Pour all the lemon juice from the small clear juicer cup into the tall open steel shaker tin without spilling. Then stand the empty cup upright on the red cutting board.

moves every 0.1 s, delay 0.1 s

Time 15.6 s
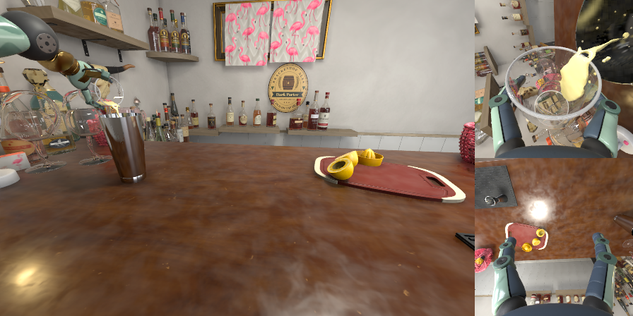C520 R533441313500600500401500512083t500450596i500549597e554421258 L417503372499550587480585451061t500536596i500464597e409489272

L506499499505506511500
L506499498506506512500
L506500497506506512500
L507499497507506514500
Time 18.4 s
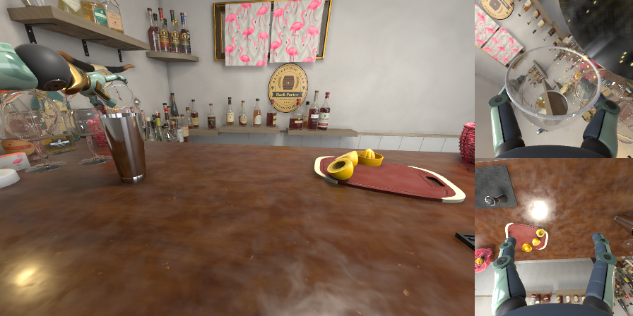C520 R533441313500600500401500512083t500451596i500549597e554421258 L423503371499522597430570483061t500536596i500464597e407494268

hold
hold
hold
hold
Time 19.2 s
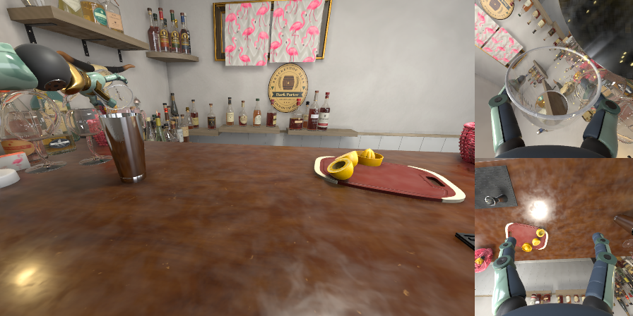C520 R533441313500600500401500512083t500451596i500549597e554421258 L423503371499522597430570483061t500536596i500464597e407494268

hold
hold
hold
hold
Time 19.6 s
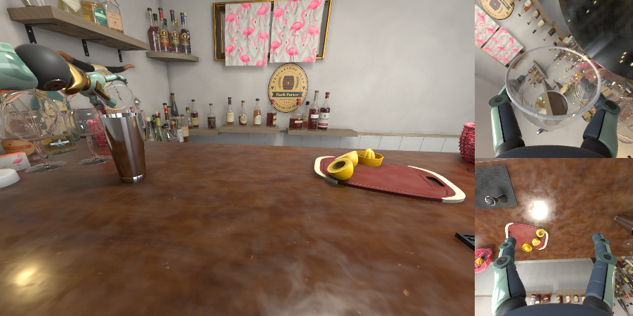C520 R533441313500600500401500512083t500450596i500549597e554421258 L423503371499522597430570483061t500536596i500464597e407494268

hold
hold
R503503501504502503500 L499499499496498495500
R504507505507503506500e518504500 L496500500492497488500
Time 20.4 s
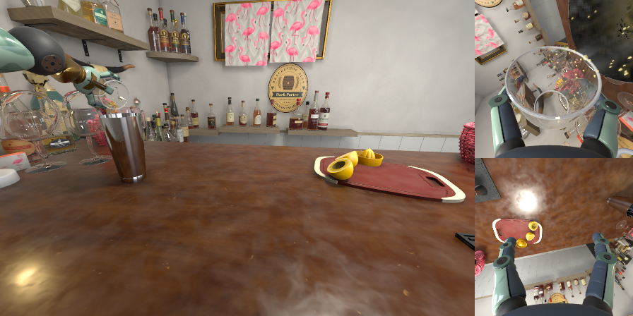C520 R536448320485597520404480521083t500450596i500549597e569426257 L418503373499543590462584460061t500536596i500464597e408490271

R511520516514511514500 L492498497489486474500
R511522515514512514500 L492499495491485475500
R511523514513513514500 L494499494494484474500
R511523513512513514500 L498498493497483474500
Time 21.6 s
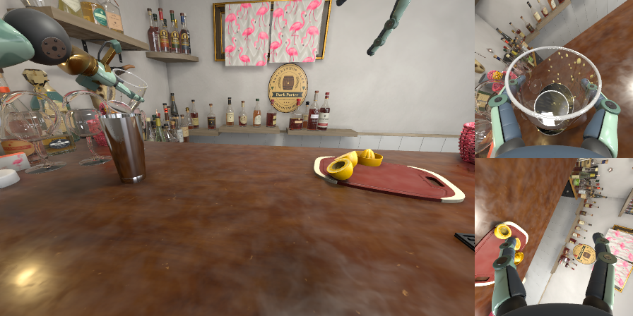C520 R547479338461557573468418547083t500450596i500549597e596450252 L444501362520537591579548463061t500536596i500464597e407498267

R504525500499512520500 L559502479497508478500e513518506
R503525500497511520500 L558504480496510481500e516518508
R502525499496510520500 L558506480494511484500
R501526497495510521500 L557509480493512486500
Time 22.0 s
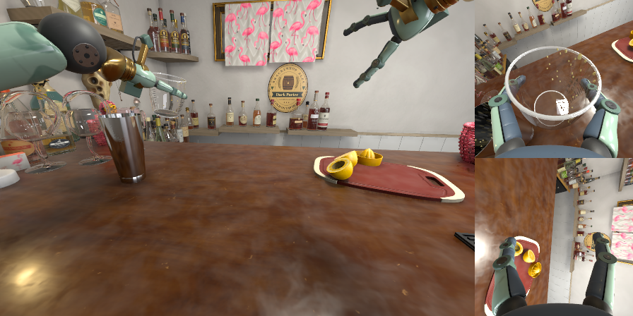C520 R548490339458547578501415553083t500450596i500549597e599458252 L470502354543533584584521449061t500536596i500464597e413506270

R501526496493509521500 L557513481493513489500
R500527496492508520500 L556517481493514491500
R498527496492508520500 L554522481494515493500
R498528495491508520500 L551527483496515495500e523512508
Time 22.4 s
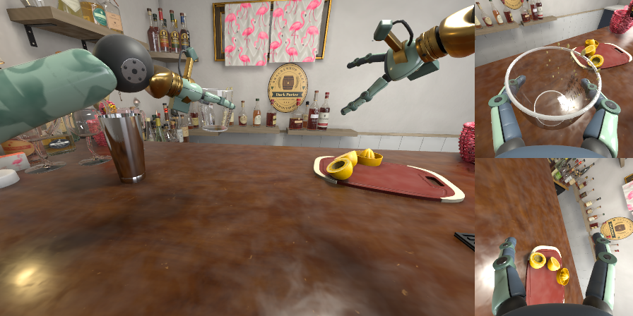C520 R548501338455543578530425559083t500450596i500549597e601467252 L492509347562533572575504434061t500536596i500464597e421512273

R497528494490507519500 L546534484498514498500e523511506
R497528493489507519500 L541539485499512499500e524513503
R496528493488507518500 L534544488500507500500e524516499
R496527493487506517500 L526546490e522518495
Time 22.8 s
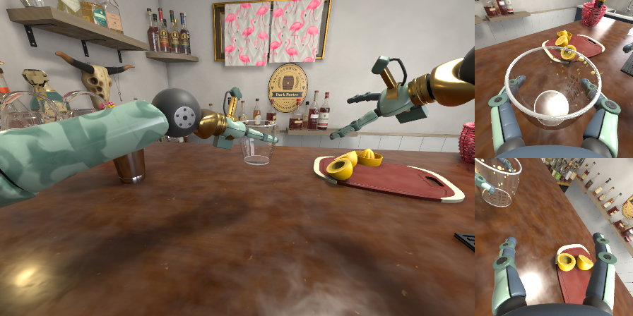C520 R547516336450543576559452565083t500450596i500549597e602480252 L514528340576533557560500420061t500536596i500464597e434520275

R495526493486506517500 L515541493500501500500e517514494
R495525493486507516500 L507533496e511509496
R495522492487507515500 L503525498e507505498
R495519493488506513500 L501519498e505502500
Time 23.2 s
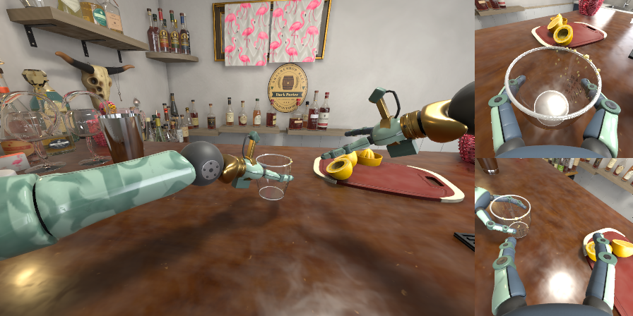C520 R546527333447546571573483566083t500450596i500549597e601486252 L519543339576533556559500420061t500536596i500464597e439525272

R496515494490505510500 L499513498e503500501
R497510495492504508500 L499509498e502499501
R498505496495502505500 Le502499502
hold
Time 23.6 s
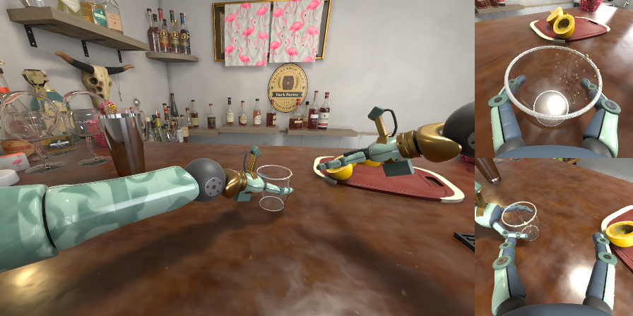C520 R545532331445548569578500562083t500450596i500549597e601486253 L519547338576532556559500420061t500536596i500464597e440526272

hold
hold
hold
R498499499
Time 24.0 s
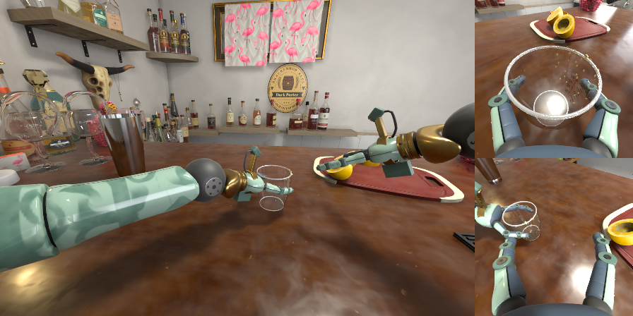C520 R545532332445548568578500562083t500450596i500549597e601486253 L520547339576532556559500420061t500536596i500464597e440526272

R497498498
hold
hold
hold
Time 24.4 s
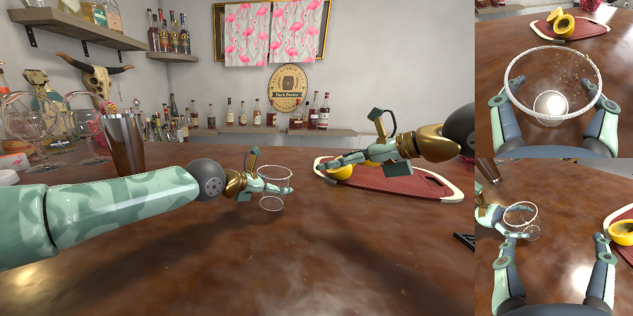C520 R545532331445548568578500562083t500450596i500549597e601487253 L520547339576532556559500420061t500536596i500464597e440526272

Lt500488500i500520499
Lt500499500i500502500
Lt500502500i500498500
Lt500504500i500497500
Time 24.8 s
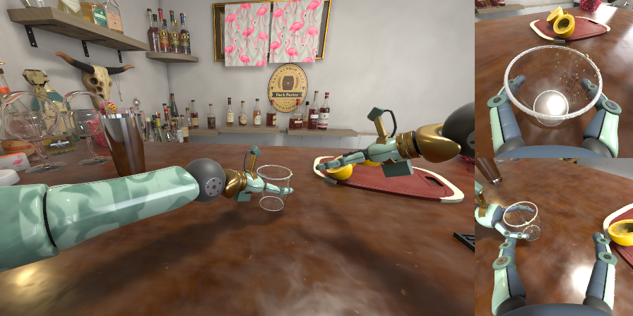C520 R545532332445548568578500562083t500450596i500549597e601487253 L520548339576533556559500420065t500538596i500462596e440526272

Lt500508500i500492500
Lt500513500i500488500
Lt500510500i500491500
Lt500504500i500496500
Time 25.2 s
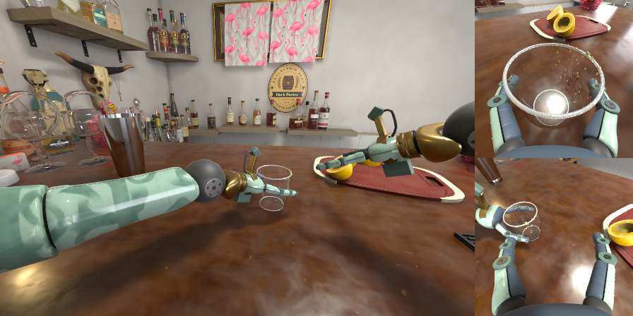C520 R545532331445548568578500562083t500450596i500549597e601487253 L519548338576533556559500420083t500549596i500452597e440526272

L499499499i500501500
hold
L495496496
L487491489
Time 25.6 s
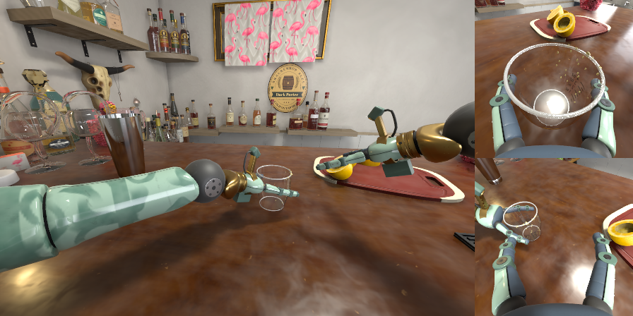C520 R545532331445548568578500562083t500450596i500549597e601487253 L519547338576533556559500420083t500550596i500451597e439526272

R493500496 L476486482
R484502493 L467481475
R475506491 L461479471
R467510492 L459479470
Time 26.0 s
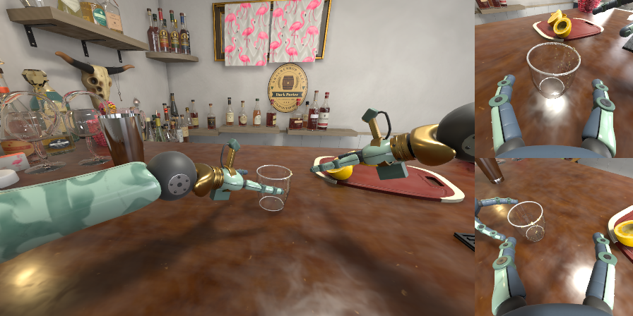C520 R539533329445548568578500563083t500450596i500549597e600494252 L506540328576533556560500420083t500550596i500451597e425525263

R464515496 L462481472
R466519503 L469483477
R471520509 L480488484
R477518513 L492494493
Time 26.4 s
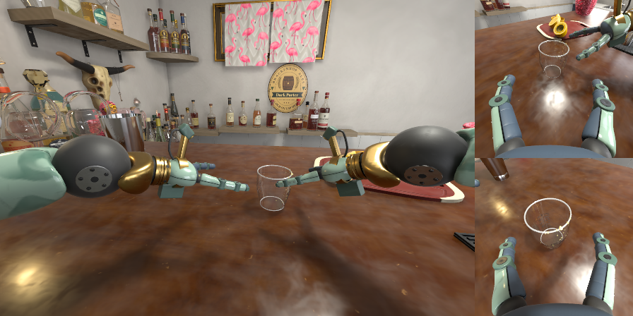C520 R525541331445548568578500562083t500450596i500549597e591507256 L493533319576533556559500420083t500550596i500451597e411518254

R483514513 L498498498
R488510512
R491507510
R493504507
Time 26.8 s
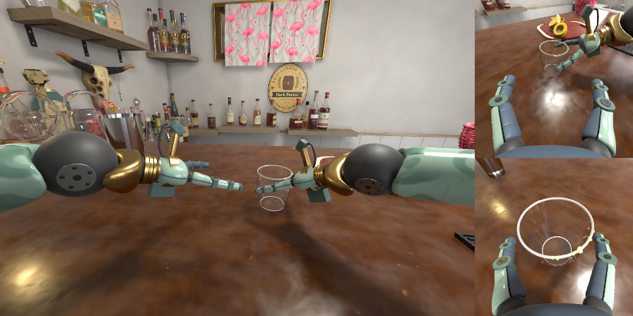C520 R519546336445548568578500562083t500450596i500549597e584511261 L492533318576533556559500420083t500550596i500451596e411517254

R495502504
hold
hold
hold
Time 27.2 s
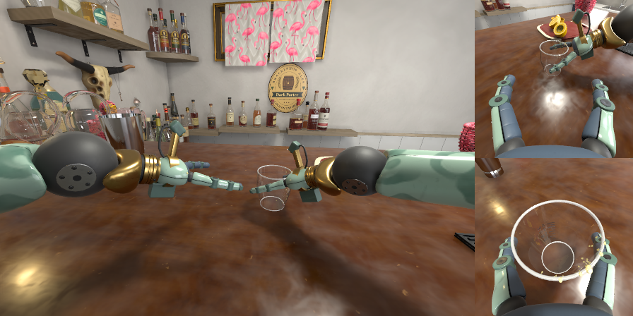C520 R517547338445548568578500562083t500450596i500549597e582511262 L492533318576533556559500420083t500550596i500451597e411517254

hold
hold
R502499499 L500500499
L499500499
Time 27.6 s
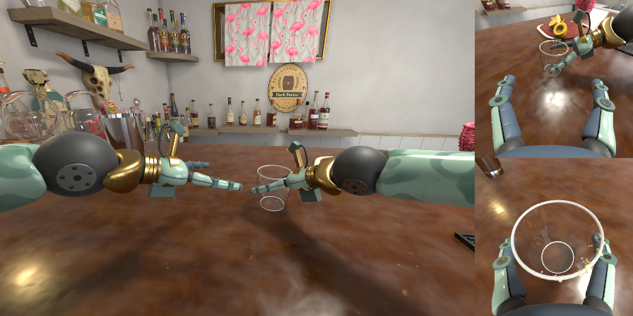C520 R518547338445548568578500562083t500450596i500549597e582511262 L492533318576533556559500420083t500550596i500451597e411517254

hold
L500499499
hold
Rt500503500i500495500
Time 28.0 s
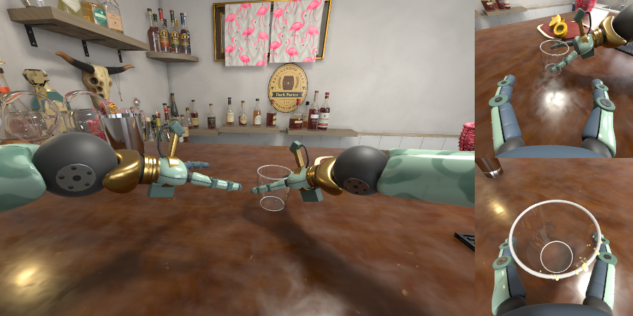C520 R518547338445548568578500562083t500450596i500549597e583511262 L492533318576533556559500420083t500550596i500451597e410517254

Rt500505500
Rt500505500
Rt500504500i500496500
Rt500504500i500496500
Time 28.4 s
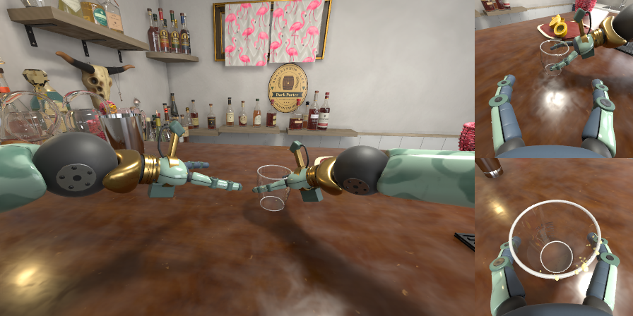C520 R518547338445548568578500562076t500456597i500543597e583511262 L492533318576533556559500420083t500550596i500451597e410517254

Ri500496500
Rt500503500i500496500
Rt500503500i500496500
Ri500496500
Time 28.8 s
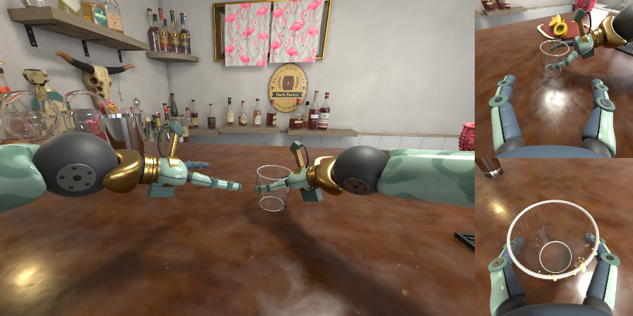C520 R518547338445548568578500562068t500460597i500539597e583511262 L492533318576533556559500420083t500550596i500451597e410517254

Ri500499500
Rt500506501i500489501
Rt500515501i500476499
R501499498t500522499i500466495
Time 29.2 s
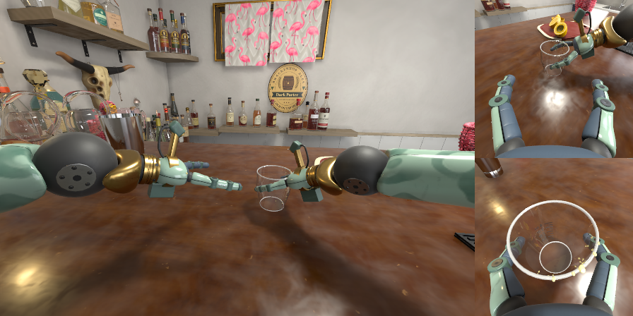C520 R518547338445548568578500562064t500461597i500537597e583511262 L492533318576533556559500420083t500550596i500451596e410517254

R505493496i500468495
R510485494500502500500t500523498i500467494e511490497
R523481492500506500500
R537482489500510500500t500521499
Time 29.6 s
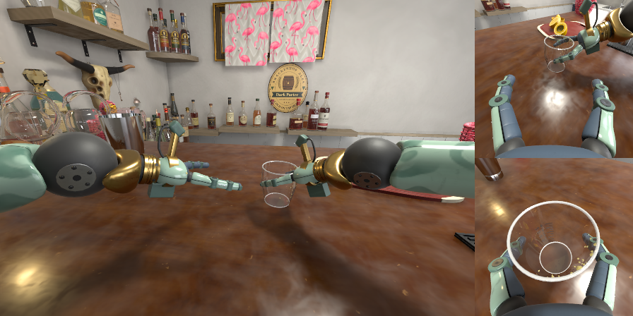C520 R521543337447548570580500560062t500463597i500537597e585509261 L492533318576533556559500420083t500550596i500451597e410517254

R545485490500514500500
R549488494500517500500
R550490499500518500500
R549492502500518500500e512494484
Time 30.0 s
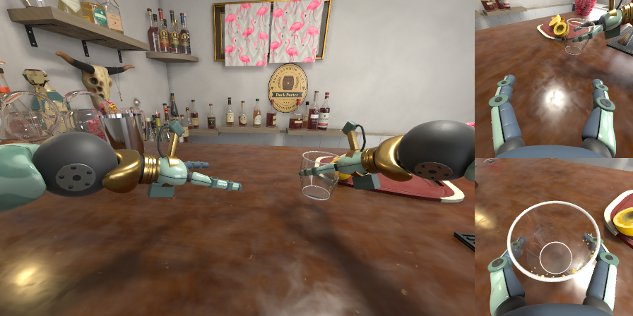C520 R545536335467548581592500538062t500463597i500537597e596507249 L492533318576533556559500420083t500550596i500451597e410517254

R548494505500518500500e508495489
R548495507501518500500e505497492
R547496509500519500500e502499496
R545497511500519500500e500500500
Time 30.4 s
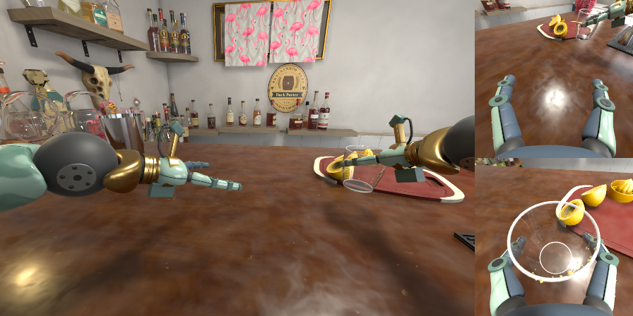C520 R567535338490548587599500511062t500463597i500537597e599505245 L492533318576533556559500420083t500550596i500451597e410517254

R544499514500518500500e497501506
R543500516500518500500e494503510
R543501519500519499500e490504515
R542502522500518499500e487504521
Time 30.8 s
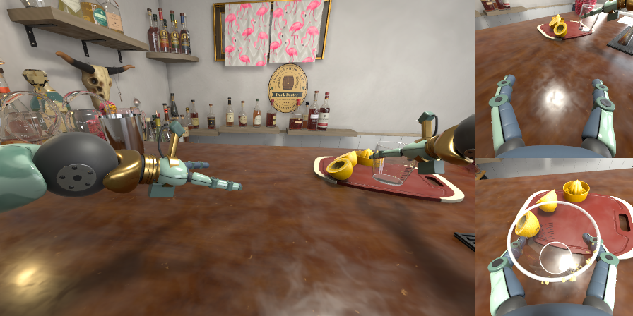C520 R587535346515548586598500482062t500463597i500537597e596506249 L492533319576533556559500420083t500550596i500451596e410517254

R539504524500516500500e483503525
R536507525500513500500e479501529
R528509522500507500500e479498529
R520511518500503500500e479497526
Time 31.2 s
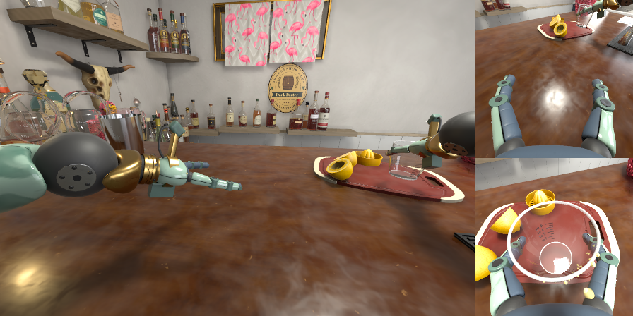C520 R601538357531548582594500465062t500463597i500537597e590507257 L492533319576533556559500420083t500550596i500451597e410517254

R512512511e482498522
R506513506
R502511502
R500509499
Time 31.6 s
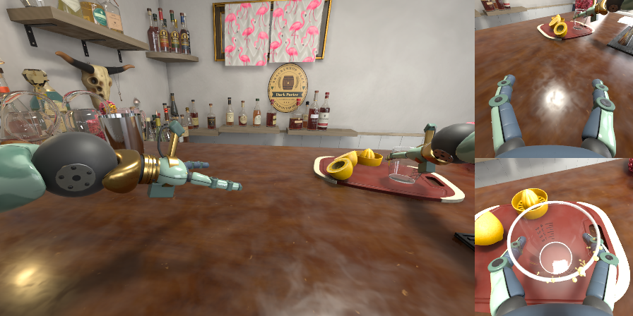C520 R606544362532548582593500464062t500463597i500537597e582506266 L492533318576533556559500420083t500550596i500451597e410517254

R500505498
hold
R500502498500500500500
hold
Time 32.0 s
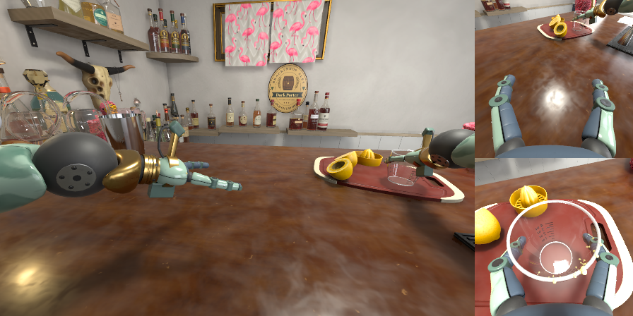C520 R606545362532548582593500464062t500463597i500537597e581506267 L492533319576533556559500420083t500550596i500451597e411517254

Rt500517500i500472497
Rt500506500i500489500
Rt500499500i500501500
Rt500497500i500503500
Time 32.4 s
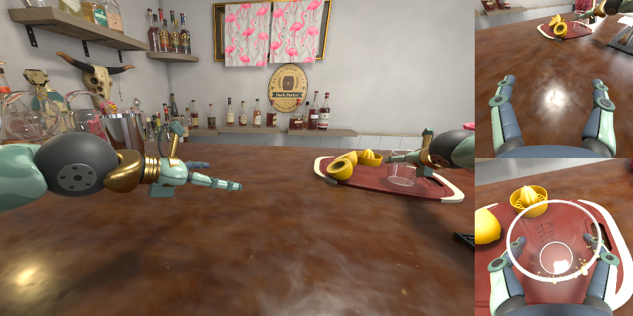C520 R606545362532548582593500464065t500462596i500538597e581506268 L492533319576533556559500420083t500550596i500451596e411517254

Rt500495500i500504500
Rt500488500i500511500
R499498497i500509500
Rt500494500
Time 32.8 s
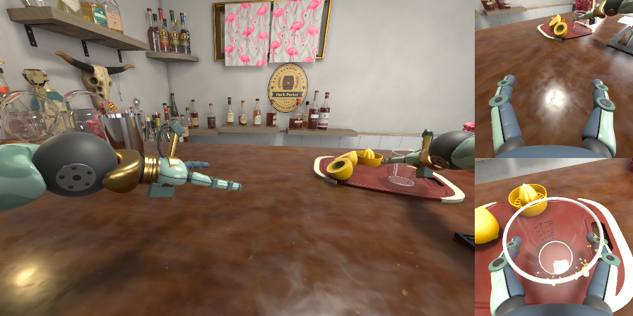C520 R606546362532548582593500464083t500451597i500548597e581507267 L492533318576533556559500420083t500550596i500451597e410517254

R499498497
R498492494t500501500
R496485490
R495477485
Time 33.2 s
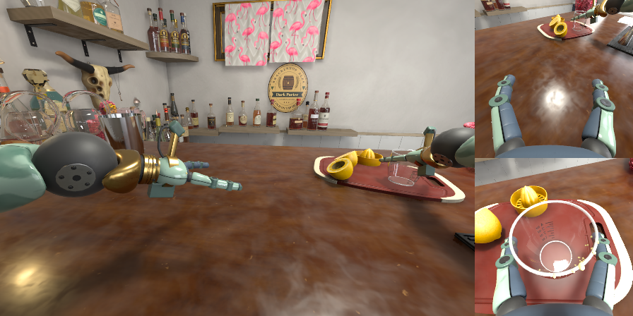C520 R605543360532548582593500464083t500450597i500549597e585507263 L492533318576533556559500420083t500550596i500451597e410517254

R494469483
R493465483
R493464484e518486486
R494469488
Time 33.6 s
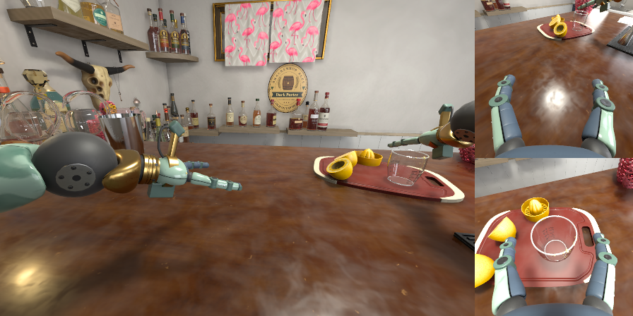C520 R603528353532548582593500464083t500450597i500549597e594503255 L492533318576533556559500420083t500550596i500451597e410517254

R496476491
R498485495
hold
hold
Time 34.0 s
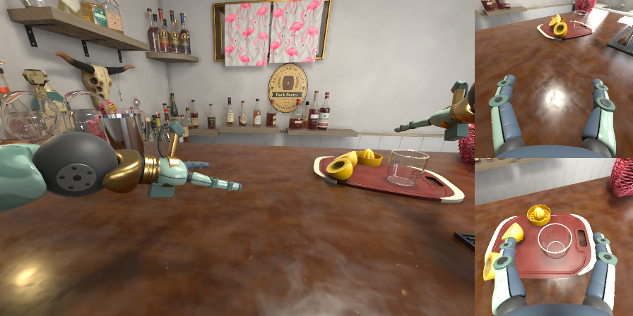C520 R602522351532548582593500464083t500450597i500549597e596501253 L492533318576533556559500420083t500550596i500451597e410517254

hold
hold
hold
hold
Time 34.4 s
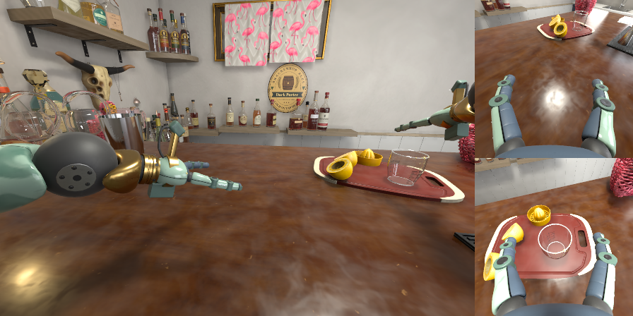C520 R602522351532548582593500464083t500450597i500549597e596501253 L492533318576533556559500420083t500550596i500451597e410517254

R498499499
hold
hold
hold
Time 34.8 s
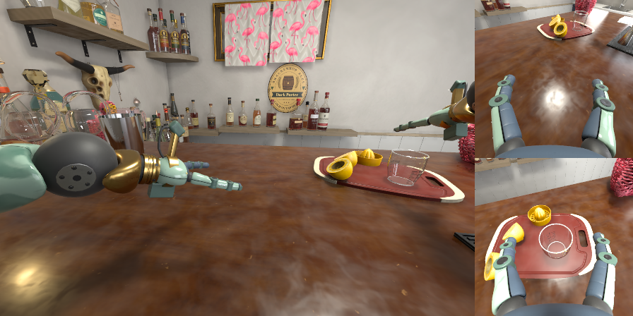C520 R602522352532548582593500464083t500450597i500549597e596501253 L492533318576533556559500420083t500550596i500451597e410517254

hold
hold
hold
hold
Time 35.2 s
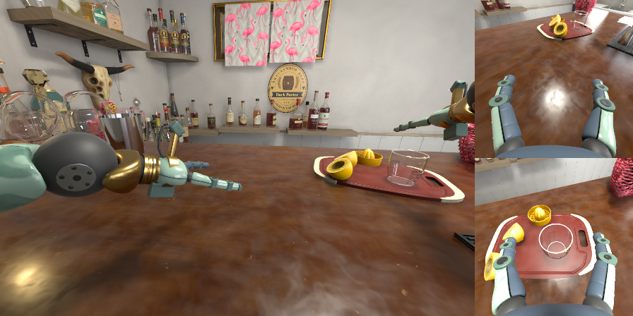C520 R602522352532548582593500464083t500450597i500549597e596501253 L492533318576533556559500420083t500550596i500451597e410517254

hold
hold
hold
hold
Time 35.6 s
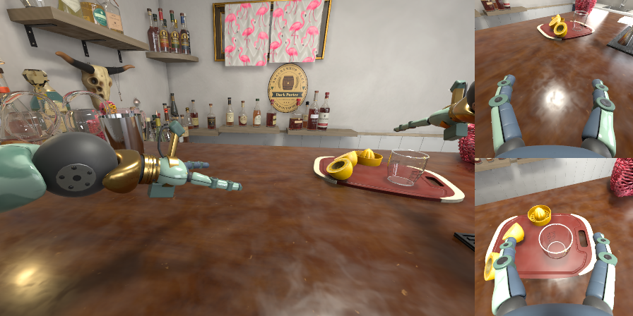C520 R602522352532548582593500464083t500450597i500549597e596501253 L492533318576533556559500420083t500550596i500451597e410517254

hold
hold
hold
hold
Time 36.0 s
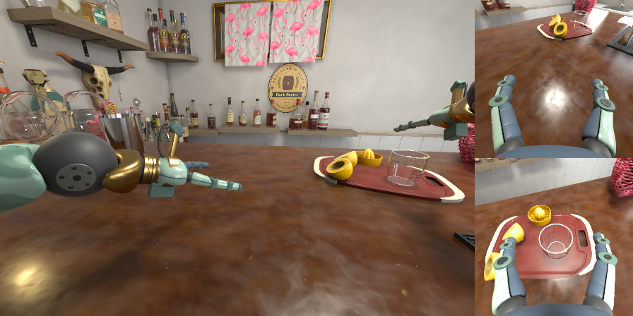C520 R602522352532548582593500464083t500450597i500549597e596501253 L492533318576533556559500420083t500550596i500451597e410517254

done
